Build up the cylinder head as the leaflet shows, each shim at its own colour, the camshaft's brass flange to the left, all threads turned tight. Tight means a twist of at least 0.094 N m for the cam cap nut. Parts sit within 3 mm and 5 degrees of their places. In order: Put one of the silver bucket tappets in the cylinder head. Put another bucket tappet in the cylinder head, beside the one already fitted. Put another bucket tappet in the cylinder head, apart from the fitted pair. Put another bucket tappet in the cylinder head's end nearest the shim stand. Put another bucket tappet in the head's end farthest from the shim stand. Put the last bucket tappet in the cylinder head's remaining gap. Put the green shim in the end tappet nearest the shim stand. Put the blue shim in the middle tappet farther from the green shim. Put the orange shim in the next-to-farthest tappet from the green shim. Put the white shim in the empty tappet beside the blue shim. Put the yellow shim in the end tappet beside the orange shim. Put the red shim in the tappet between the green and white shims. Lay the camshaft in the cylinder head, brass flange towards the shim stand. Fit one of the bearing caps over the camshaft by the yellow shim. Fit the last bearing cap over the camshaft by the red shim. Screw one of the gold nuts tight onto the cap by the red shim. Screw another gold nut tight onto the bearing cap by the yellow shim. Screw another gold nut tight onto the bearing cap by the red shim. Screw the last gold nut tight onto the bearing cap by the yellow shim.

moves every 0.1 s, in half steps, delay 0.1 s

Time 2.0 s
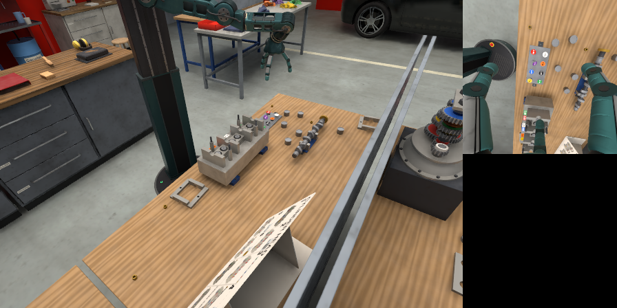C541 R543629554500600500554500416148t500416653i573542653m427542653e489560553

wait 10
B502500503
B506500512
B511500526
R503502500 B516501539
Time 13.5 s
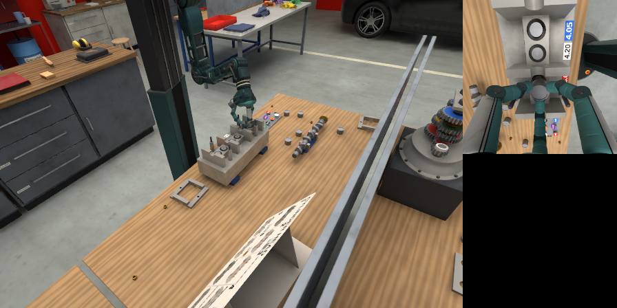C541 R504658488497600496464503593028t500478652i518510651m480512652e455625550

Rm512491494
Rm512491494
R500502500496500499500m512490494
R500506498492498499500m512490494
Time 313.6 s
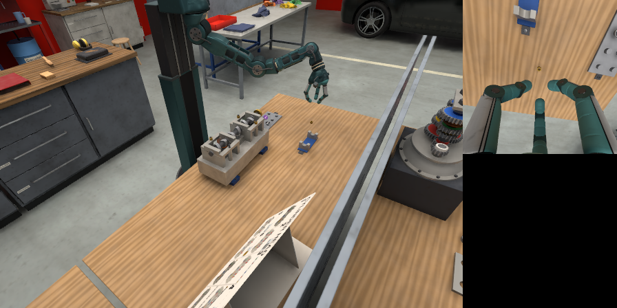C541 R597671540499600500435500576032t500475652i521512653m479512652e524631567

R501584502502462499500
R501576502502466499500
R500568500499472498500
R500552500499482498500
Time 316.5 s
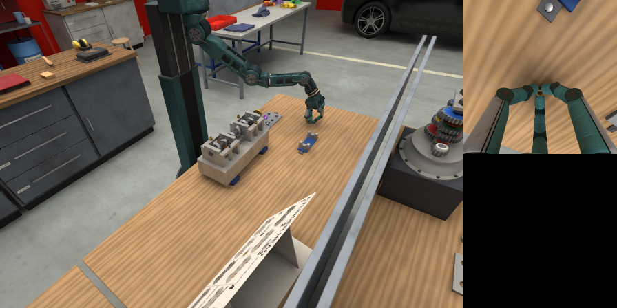C541 R597697540500600500414500551008t500489652i510506652m487507652e519638566

R494484492500504500500
R487466482500510500500
R473458460500518500500
R457458440500524500500
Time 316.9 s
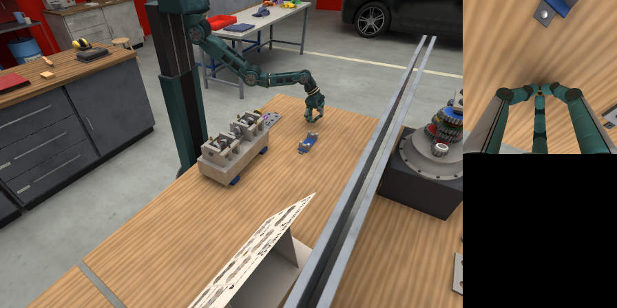C541 R596692537500600500417500555008t500489652i510506652m488507652e517639564

R445460428500530500500
R439460420498532501500
R436462417499534503500
R435464420501534502500
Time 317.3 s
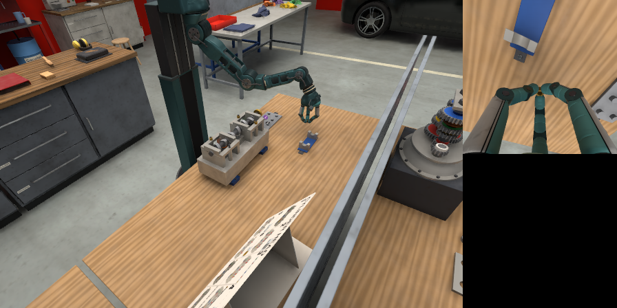C541 R583683521500600500431500573008t500489652i510506652m488507652e512642558

R434466422500532500500
R429466422500532500500
R428464425501534502500
R428466425499534503500
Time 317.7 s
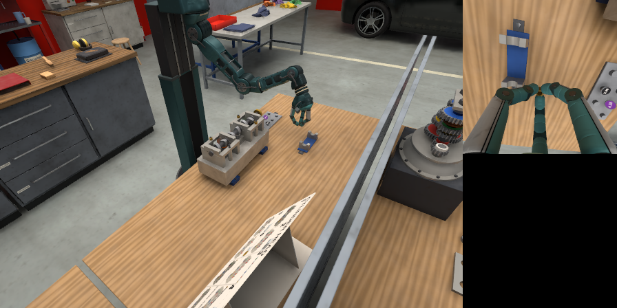C541 R568676504501600500451500587008t500489652i510506652m488507652e507643550

R427466426498534501500
R424466429500532500500
R424466429501532502500
R422468430501534502500
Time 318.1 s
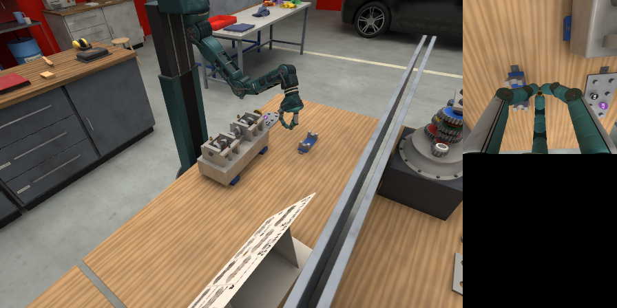C541 R552668488501600500475500597008t500489652i510506652m488507652e502641541

R421468433498534501500
R418468436498532501500
R416468437500532500500
R416468437501532502500
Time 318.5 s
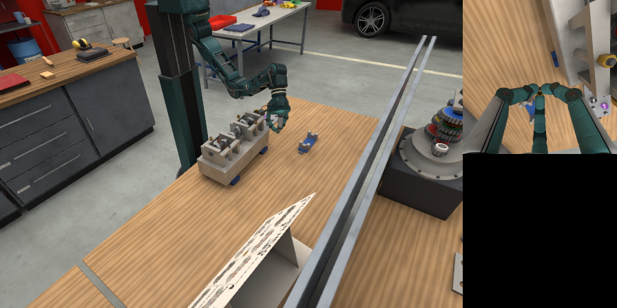C541 R532660472501600500503500600008t500489652i510506652m488507652e497638532

R415468440501534502500
R414468440498534501500
R411470444498532501500
R410470447501532502500
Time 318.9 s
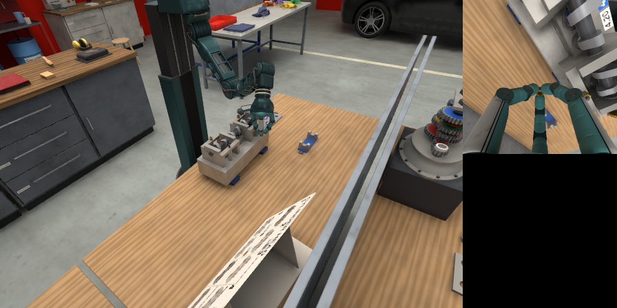C541 R516654460500600500525500597008t500489652i510506652m488507652e490633523

R410472447500534500500t500508496i490495495
R408474447500534500500
R416480455500530500500
R426486463498526501500
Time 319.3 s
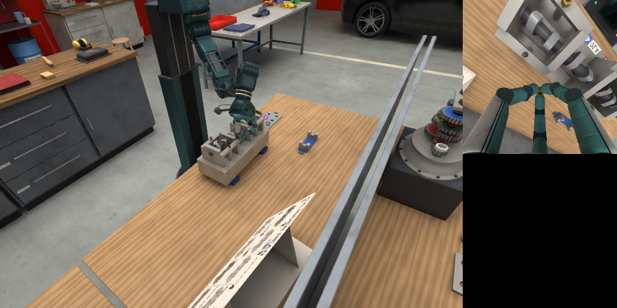C541 R496649449501600500548499588008t500489652i510506652m488507652e482627514

R449504475499518503500
R474516486501510502500
R491514495
R500506500498500501500
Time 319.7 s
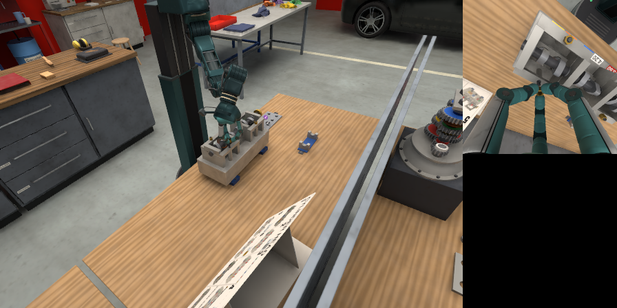C541 R486650444500600501558499581008t500489652i510506652m488507652e478625512

hold
hold
R500500500
R497502499
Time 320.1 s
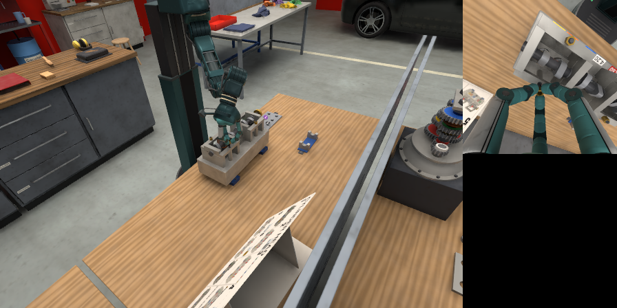C541 R486650444500600500558500581008t500489652i510506652m488507652e478626512

R497504499
R497508499
R500510500
R500510500
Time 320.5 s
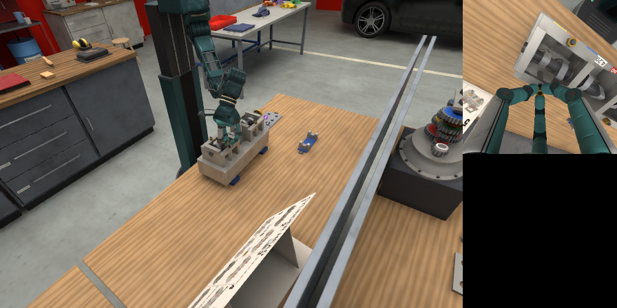C541 R486652444500600500558500581008t500489652i510506652m488507652e478627513

R500510500
R500510500
R500510500
hold
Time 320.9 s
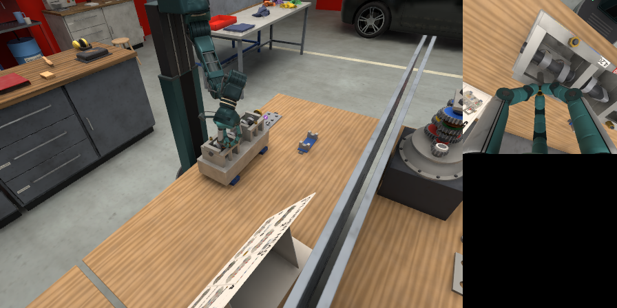C541 R486654444500600500558500581008t500489652i510506652m488507652e478628513

hold
hold
R501500502t500504498i495497497m506497497
R503500501500496500500t500499500i499500500m501500500
R503500501500478500500i501500500m499500500
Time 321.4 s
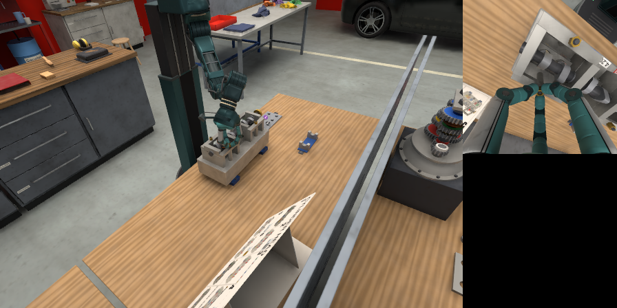C541 R486654444500600500555500583010t500487653i511506653m487507652e478628513

R503500501500456500500t500499500i501501500m498501500
R501502502500446500500t500499500i502501500m498501500
R500502500500448500500t500498500i502501500m497502500
R500500489500468500500t500495499i505503499m497502500
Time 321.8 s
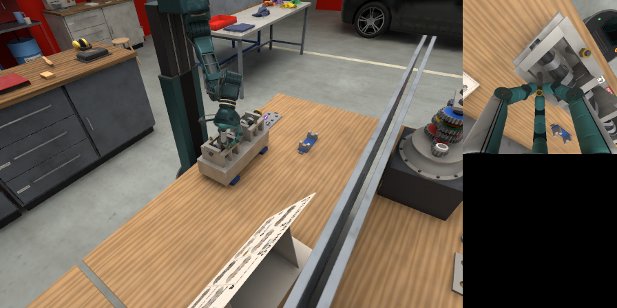C541 R486654444499600500525500597015t500485653i513507653m485509652e475632515

R501500482t500495499i504502500m498501500
R516500486t500497500
R530498499499500498500
R524500524
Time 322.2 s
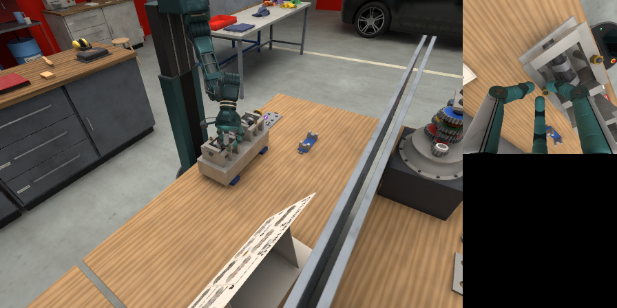C541 R489654442500600500520500598026t500481652i522513655m483510652e475630514

R508502542i495497498
R482500537i494497497
R459500516i498499499
R449502490
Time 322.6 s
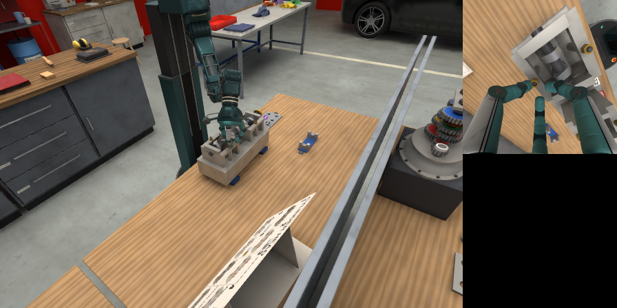C541 R486655447500600499520501598025t500475654i516509652m483510652e474635517

R459502472t500509497
R493496461
R524498461t500501499i501500500
R542502477t500499500m508496497
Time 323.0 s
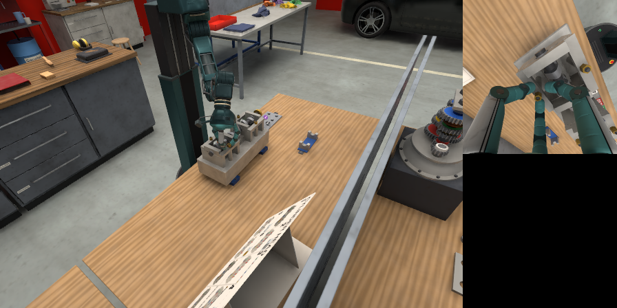C541 R485654442500600500520500598024t500482652i516509652m479512654e473630513

R544504504m506496498
R526500534500500500500t500499501m502499500
R511500552i494497499
R485500540i494496498
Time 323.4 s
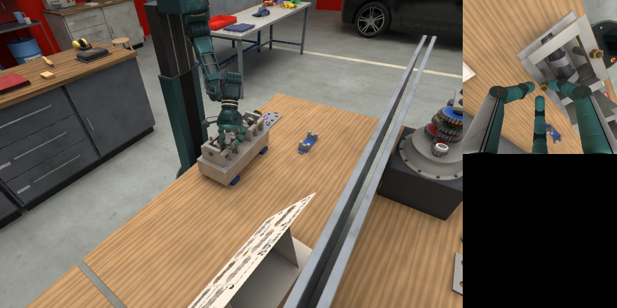C541 R489654446500600500520500598023t500480653i518510653m484509652e476633516

R462502517i498499499m499500500
R449504490t500507498
R461502472t500509497
R493496461i501500501
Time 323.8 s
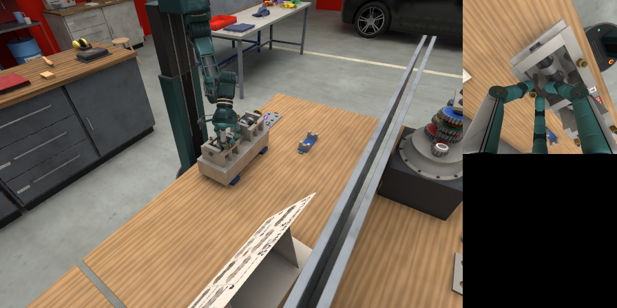C541 R482654444500600501520499598025t500482652i516509652m478513654e472633515

R525498462t500500499
R542502477t500499500m508496497
R544504504
R526500534m502499500
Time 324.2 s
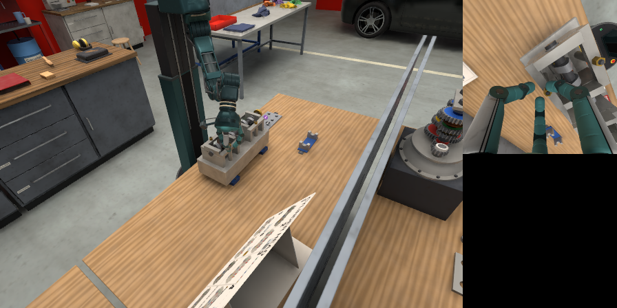C541 R488654441499600500520500598025t500481652i522513654m484509652e475629513

R510500550i494496498
R483500541i493496497m499500500
R462502517i498499499
R449504490
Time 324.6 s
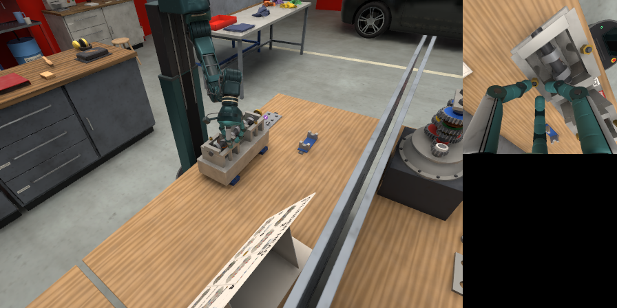C541 R487654447500600499519501598026t500474654i516509652m484509652e474635517

R461502472t500509497
R493496461
R524498461t500501500
R542502477t500499501m508496498
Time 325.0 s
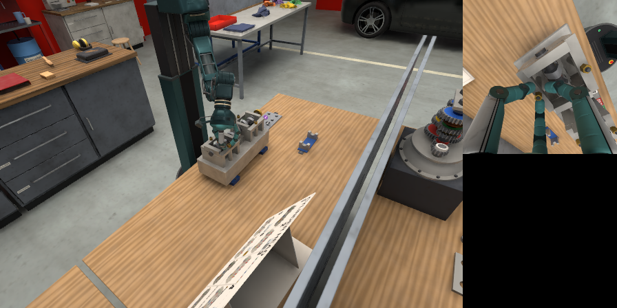C541 R485654441500600500520500598023t500482652i516509652m479512653e473630513

R544504504
R526500534m502499500
R511500552
R486500542i494496498m499500500
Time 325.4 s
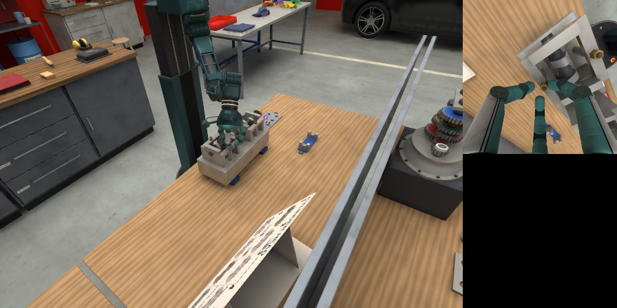C541 R489654447500600499520501598024t500477654i517510653m484509652e476633516

R462502517i498499499
R450506492t500507498
R461502472t500509497
R493496461i501501501
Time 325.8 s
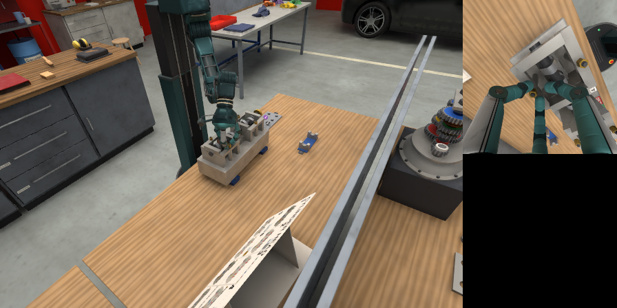C541 R482655445500600501520499598023t500481653i516509652m481511653e472633515

R524498461t500500499
R542502477t500499500m508496497
R544504504
R526500534m502499500
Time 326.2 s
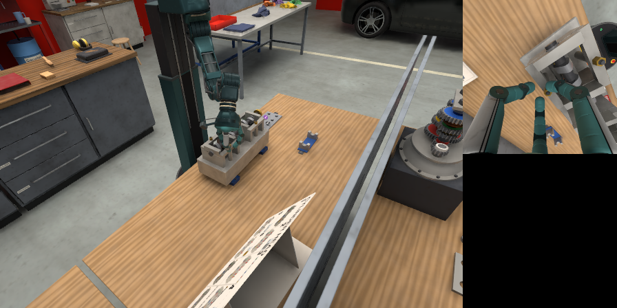C541 R489654441499600500520500598026t500481652i523513655m484509652e475629513

R511500552i494497498
R483500541i493496497m499500500
R461502516i498499499
R449504490
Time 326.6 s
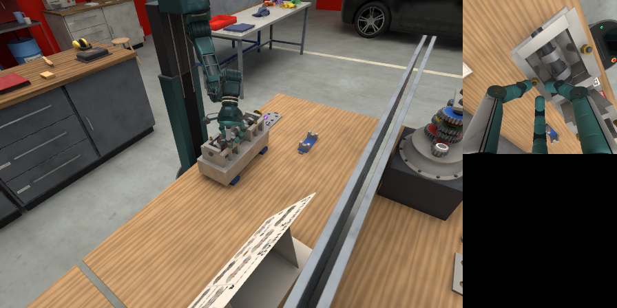C541 R487654447500600499519501598025t500474654i516509652m484509652e474635517

R459502472t500509497
R492496462
R525498462t500501500
R542502477t500499501m508495498
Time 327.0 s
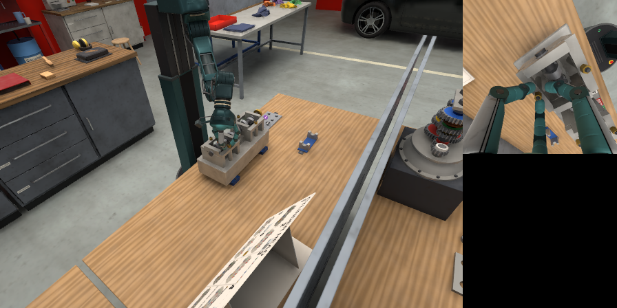C541 R486654441500600500520500598022t500482652i516509652m481511653e473630513

R544504504
R526500534m502499500
R510500550
R485500540i494496498m499500500
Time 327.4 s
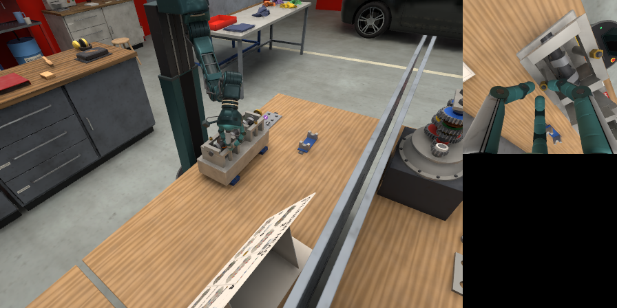C541 R489654446500600500520500598023t500480653i518510653m484509652e476633516

R462502517i498499499
R449506490t500506498
R459504472t500509497i501500500
R493496461
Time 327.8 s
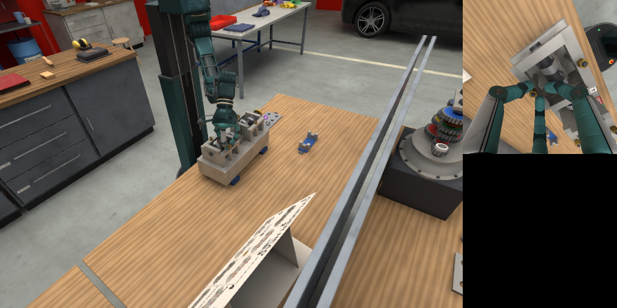C541 R482655444500600501520499598025t500482652i516509652m478513654e472633515

R524498461t500500499
R542502477t500499500m508496497
R544504504
R526500534m502499499
